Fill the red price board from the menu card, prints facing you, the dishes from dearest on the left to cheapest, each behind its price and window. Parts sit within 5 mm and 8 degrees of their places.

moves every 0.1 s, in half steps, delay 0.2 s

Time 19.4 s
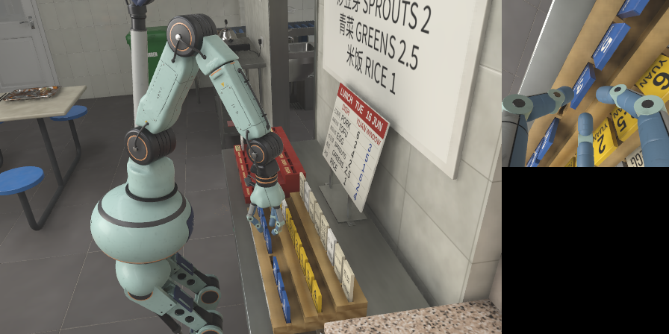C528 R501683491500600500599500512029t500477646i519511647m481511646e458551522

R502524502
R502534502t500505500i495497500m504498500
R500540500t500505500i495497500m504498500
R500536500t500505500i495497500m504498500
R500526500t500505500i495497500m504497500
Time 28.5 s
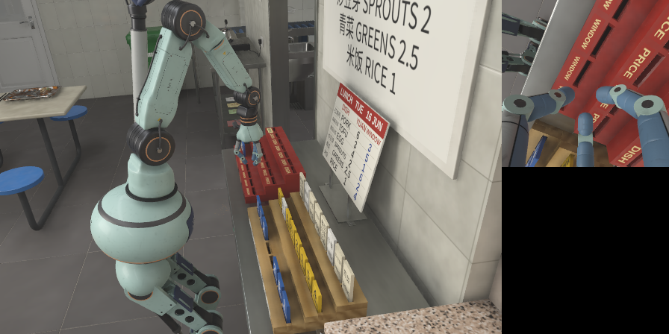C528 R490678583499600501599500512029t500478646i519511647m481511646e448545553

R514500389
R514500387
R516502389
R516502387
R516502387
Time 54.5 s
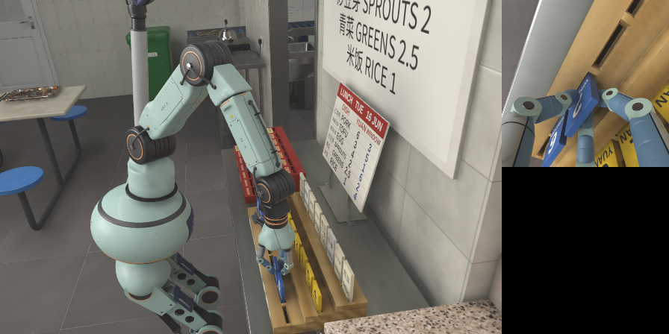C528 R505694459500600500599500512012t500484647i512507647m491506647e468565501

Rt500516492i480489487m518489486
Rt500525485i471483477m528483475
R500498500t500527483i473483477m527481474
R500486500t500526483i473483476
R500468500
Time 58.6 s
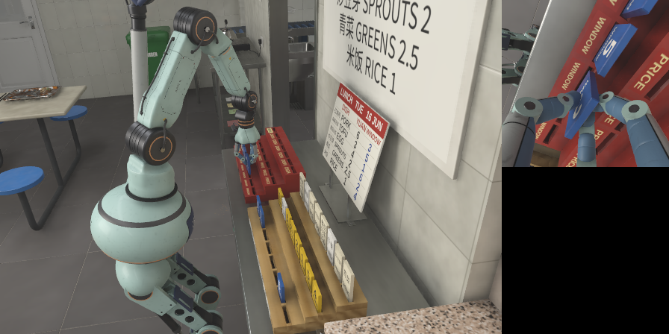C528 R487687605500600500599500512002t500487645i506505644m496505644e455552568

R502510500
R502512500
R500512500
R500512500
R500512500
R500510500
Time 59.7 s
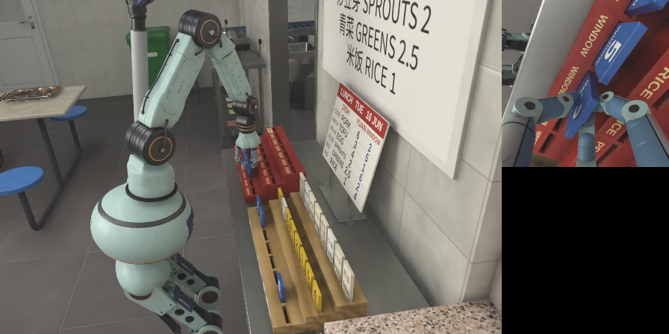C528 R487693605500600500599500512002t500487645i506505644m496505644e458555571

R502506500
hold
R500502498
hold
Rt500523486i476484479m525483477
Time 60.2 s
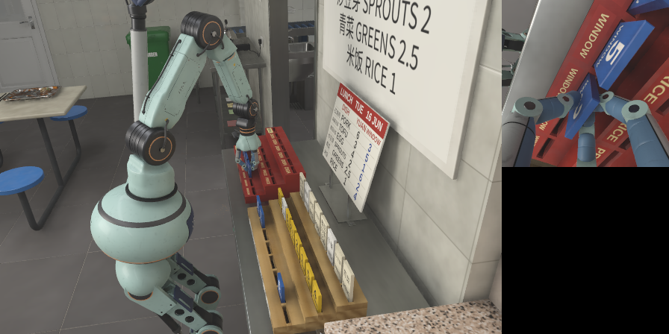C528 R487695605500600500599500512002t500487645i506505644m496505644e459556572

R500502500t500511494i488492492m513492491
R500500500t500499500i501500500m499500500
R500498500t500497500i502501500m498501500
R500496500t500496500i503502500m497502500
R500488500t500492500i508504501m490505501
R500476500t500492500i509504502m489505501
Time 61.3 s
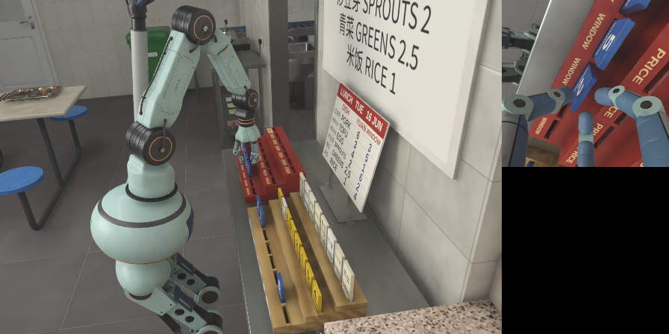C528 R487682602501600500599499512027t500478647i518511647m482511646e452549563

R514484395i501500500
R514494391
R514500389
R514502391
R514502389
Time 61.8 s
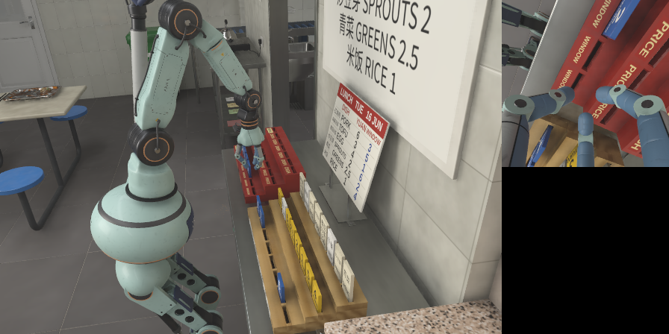C528 R491678572500600501599500512029t500478647i519511647m481511647e446544550

R514502387
R514504387
R514504387
R514502389496500500500
R514502389
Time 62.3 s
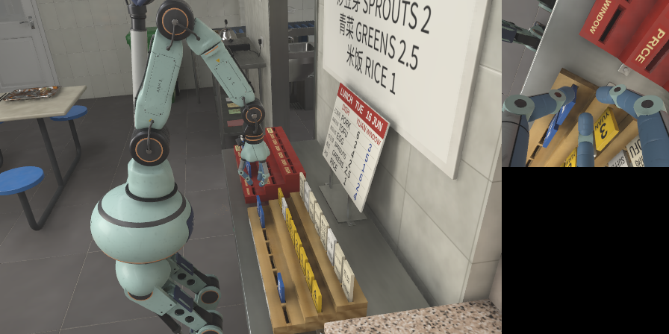C528 R494678545500600502599500512029t500478647i519511647m481511647e445543542

R516502387
R514504387
R514504387
R514504387
R516502387
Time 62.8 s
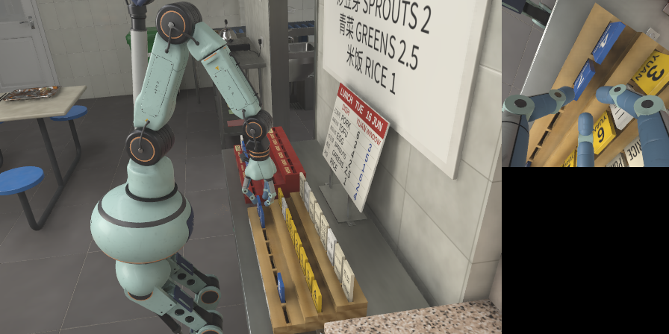C528 R498679513500600501599500512029t500478647i519511647m481511647e450545534

R514502389
R514504387
R514504387
R514504387
R514502389
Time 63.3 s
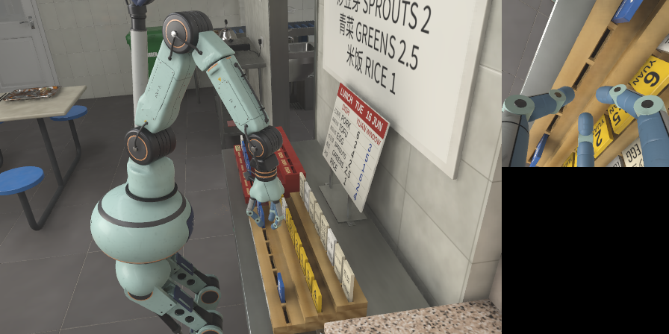C528 R501679486500600501599500512029t500478647i519511647m481511647e457550521

R514502389
R514504391
R514506391
R513508404
R509510418
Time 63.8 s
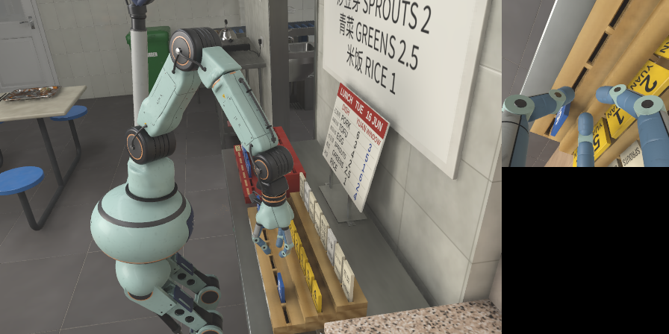C528 R505680456500600501599500512029t500478647i519511647m481511647e462559505

R506512444
R505516470
R504512488
hold
hold
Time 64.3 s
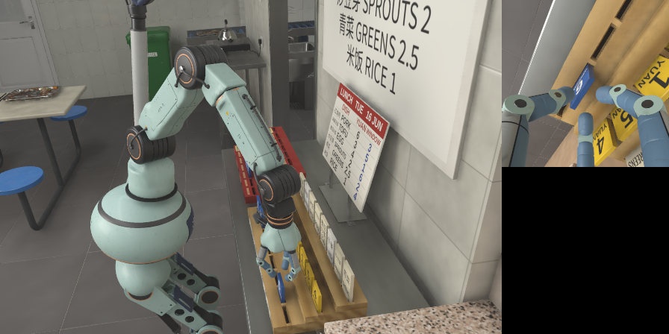C528 R507683443500600501599500512029t500478647i519511647m481511647e465566496

R498512502t500503500i498499500m502499500
R498524502t500506500i495498500m504497500
R500534500i495497500
R500538500t500506500i495497500m504497500
R500534500t500505500i495497500m504497500
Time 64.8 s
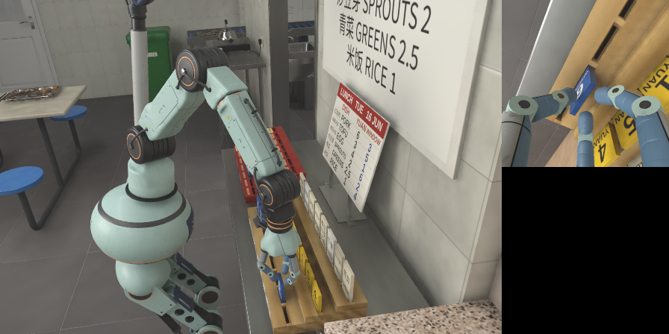C528 R507688443500600500599500512020t500483647i516509647m484509647e466568495

R500526500t500505500i495497500m504497500
R500516500t500501500i499499500m505497500
R500510500t500500499
Rm505496499
Rm505496499
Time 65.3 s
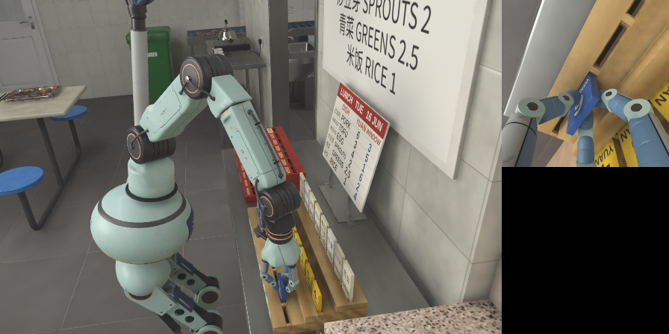C528 R506694443500600500599500512011t500486647i511507647m489507647e468571493

Rm505496500
Rm505496500
Rt500507497i492495496m508494495
Rt500517491i479488486m520487483
R500500500t500526484i470483475m529481471
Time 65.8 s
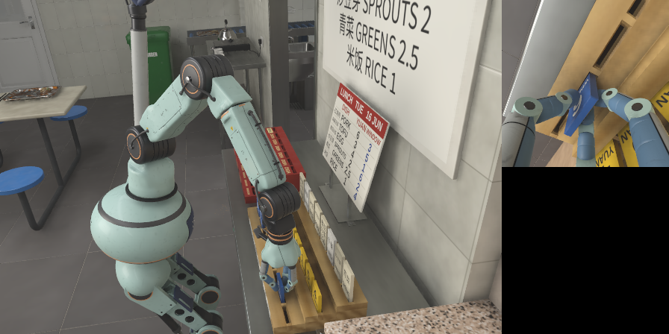C528 R506694443500600500599500512008t500485647i511506646m494505648e468571493

R500486500t500528482i471483474m529481471
R500468502m528481472
R500446506m529481471
R499430516
R494434548
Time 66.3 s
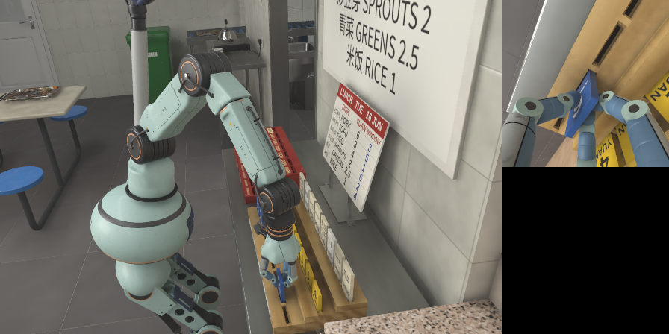C528 R507688444500600500599500512002t500487646i506505644m496505646e466567495

R489448580
R487464600
R488476608
R486488613
R486492613
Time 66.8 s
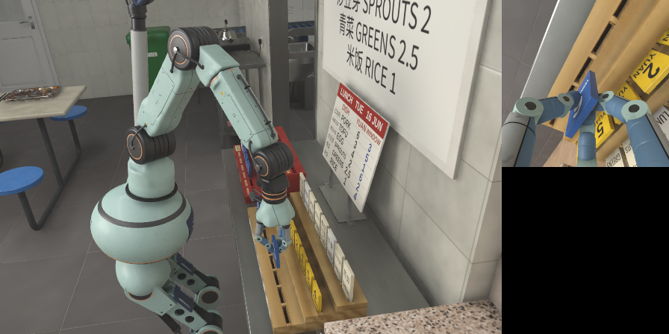C528 R504675464500600500599500512002t500487646i506505644m496505646e459554512

R486494613
R486496613
R486496613
R488494610
R486494611
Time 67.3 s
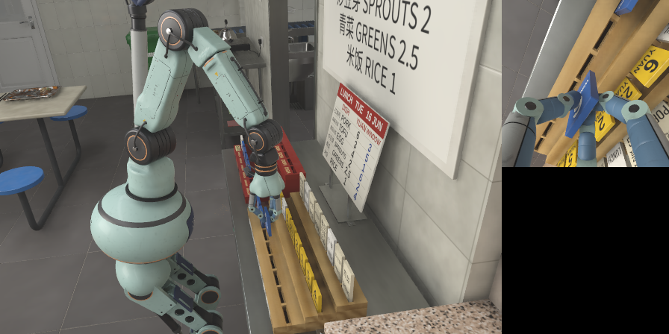C528 R500673495500600499599500512002t500487646i506505644m496505646e451546528

R486496613
R488496612
R488494612
R488494612
R488496612
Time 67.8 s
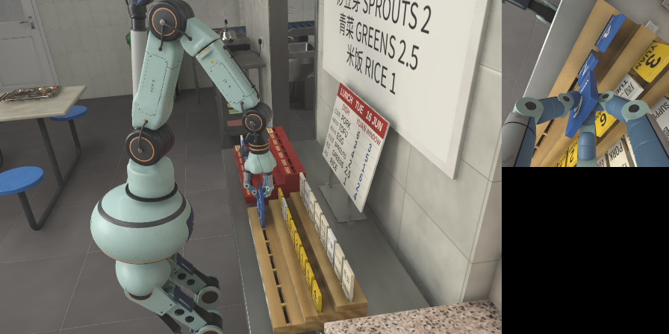C528 R496672525500600499599500512002t500487646i506505644m496505646e442542538

R488496614
R488494612
R486494615
R486496615
R488502612
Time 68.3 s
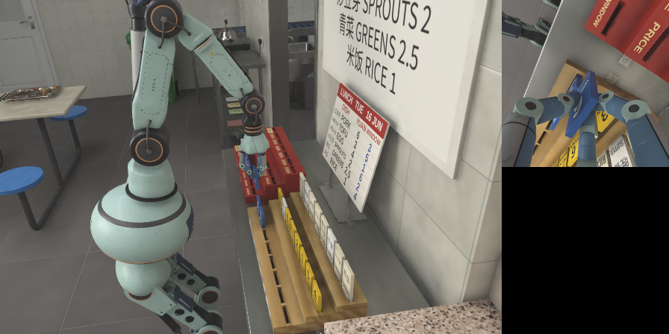C528 R493670555500600499599500512002t500487646i506505644m496505646e438541543

R490510610
R490528608
R489546598
R493560572
R497564542
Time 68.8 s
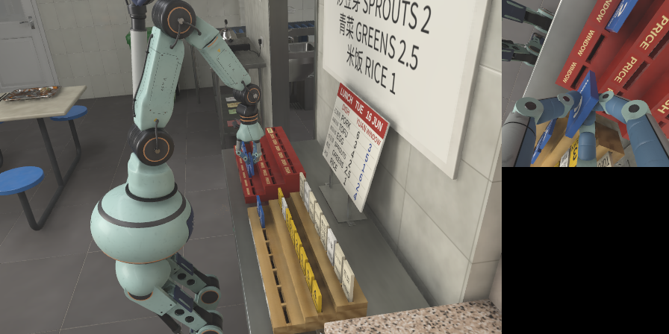C528 R489676584500600499599500512002t500487646i506505644m496505646e446544553

R499552520
R500534506
R500516500
R500504500502500500500
hold
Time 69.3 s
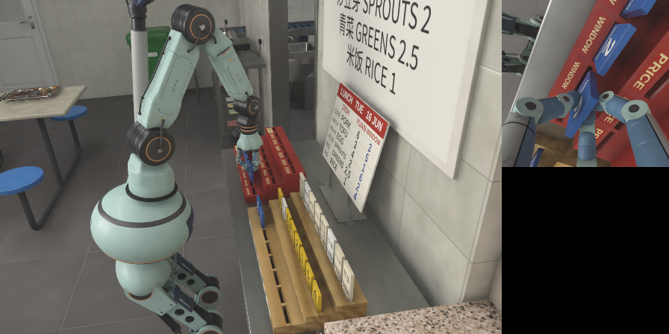C528 R489687590500600499599500512002t500487646i506505644m496505646e455550561

hold
R500502500
R500506500
R500508498
R500510498
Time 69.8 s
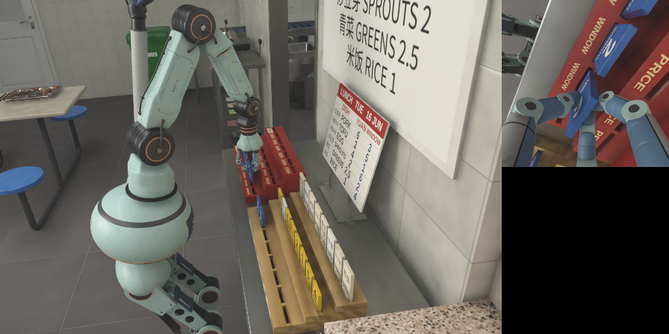C528 R489688590500600500599500512002t500487646i506505644m496505646e455550561

R500512500
R500512500
R500512500
R502510500
R502510500
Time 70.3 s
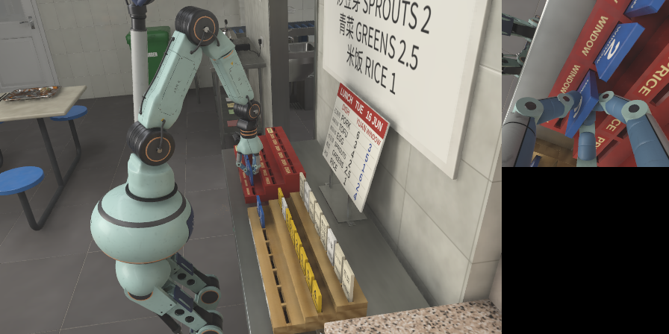C528 R489691589500600500599500512002t500487646i506505644m496505646e457552562

R500512500
R500512500
R502510500
R502508500
hold
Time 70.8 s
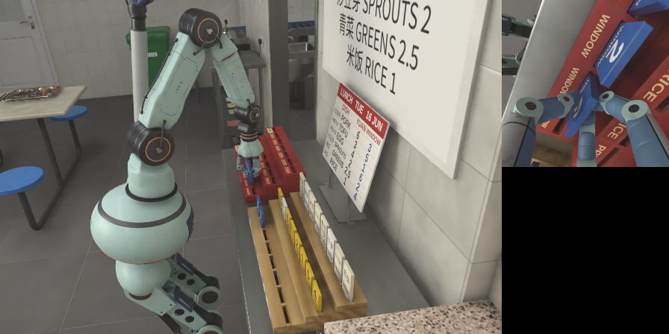C528 R489694589500600500599500512002t500487646i506505644m496505646e459553564

hold
R500500500t500519489i479487484m522485481
R500498500t500506497i493496496m507495495
R500496500t500499500i501501500m499501500
R500494500t500497500i503501500m498501500
R500484500t500495500i505502500m495502500
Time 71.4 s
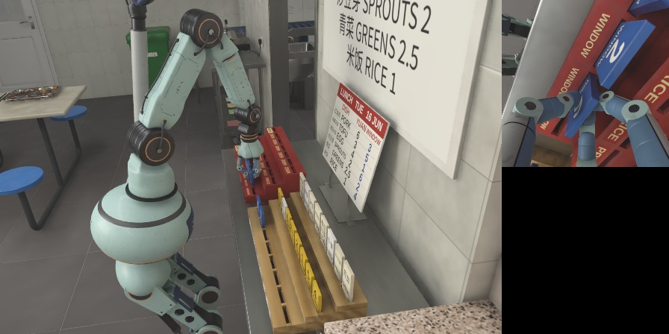C528 R489694589500600500599500512004t500486646i507506645m495506646e459553563

R500472500t500490500i509504501m488505500
R500454496i509504501m488505500
R502444488t500498500i507503501
R505452462i504502501
R508468432i502501501
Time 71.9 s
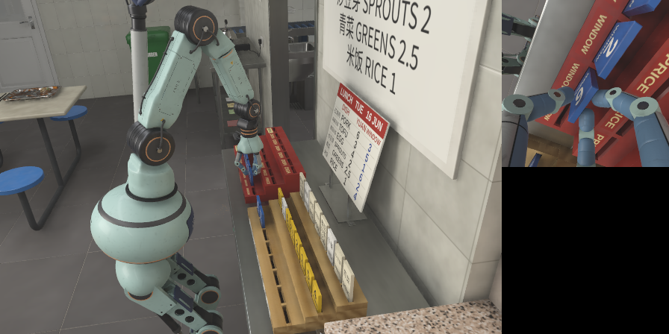C528 R489686589500600500599500512026t500476646i516510645m484511646e453548558

R511482410
R513492400
R514496395
R514496395
R512498394
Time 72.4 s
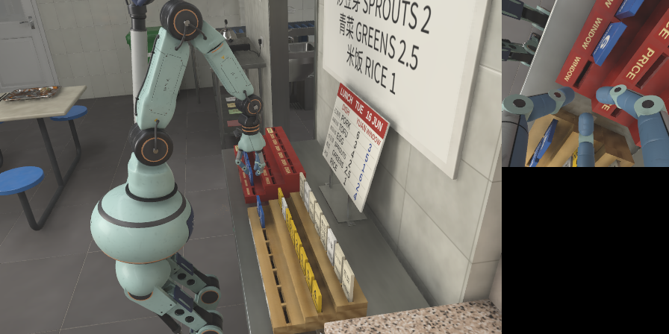C528 R491680568500600501599500512029t500478646i519511646m481512646e447544548

R511500400
R511506412
R510512430
R507518458
R503518482
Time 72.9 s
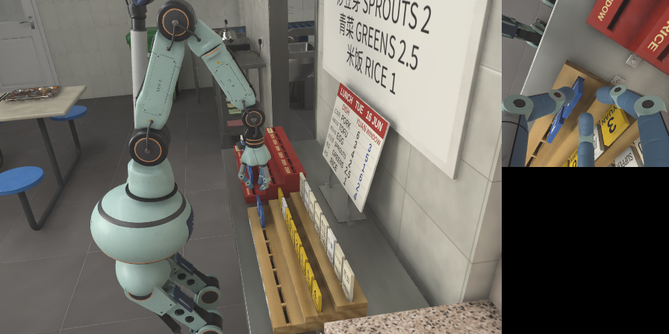C528 R494680542500600501599500512029t500478646i519511647m481512646e448544541

R502512496
R500504500
hold
hold
R500512498t500504500i496497500m503497500
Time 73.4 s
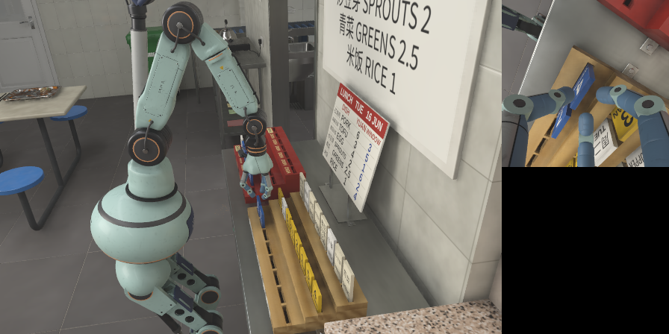C528 R495683538500600500599500512029t500478646i519511647m481512646e450545540

R500526498
R500536500t500504500i496497500
R500538500t500504500i496497500m503498500
R500536500t500504500i496498500m503498500
R500526500t500504500i495498500m503498500
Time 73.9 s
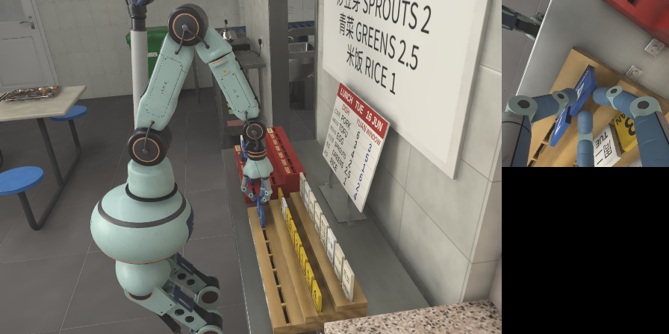C528 R495689538500600500599500512020t500482646i515509647m484509646e457548540

R500516500t500504500i495498500m504498500
R500510500t500499500i495497500m504498500
Ri501499499m504497500
Ri502500499m504497500
Rm504497500
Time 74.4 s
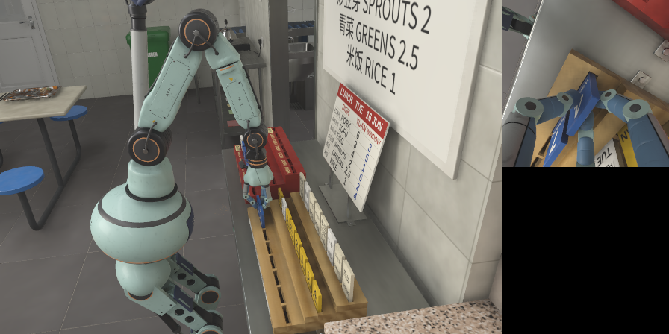C528 R495694538500600500599500512011t500485647i509506647m489507647e461551540

Rm505497500
Rm505497499
Rt500505498i494496497m507495496
R500498500t500516492i481489488m519488485
R500490500t500525485i472484477m528482474
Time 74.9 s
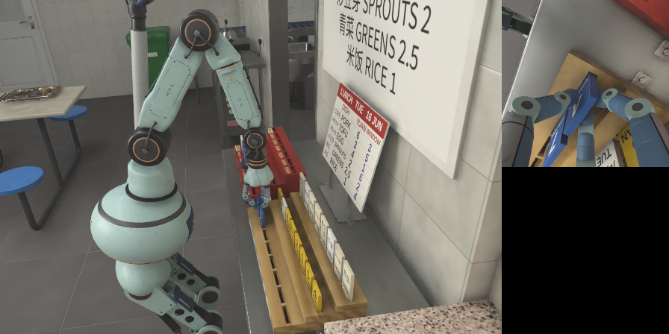C528 R495694538500600500599500512009t500483647i511507646m494505647e461551540

R500476500t500527483i472484475m529481471
R500458502
R498448508i473484476m529481471
R495460530
R492478556
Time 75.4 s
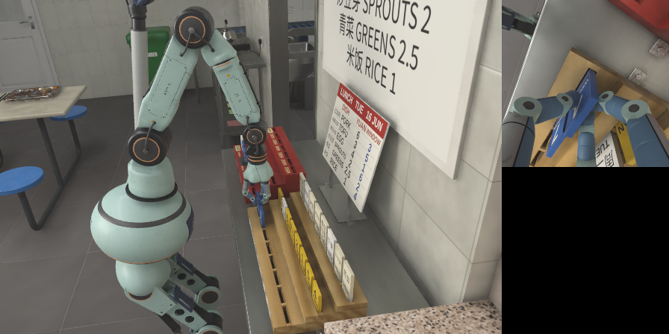C528 R495687538500600500599500512002t500486645i506504644m496504645e453546540

R491494578
R489502592
R487506596
R487506594
R491508582
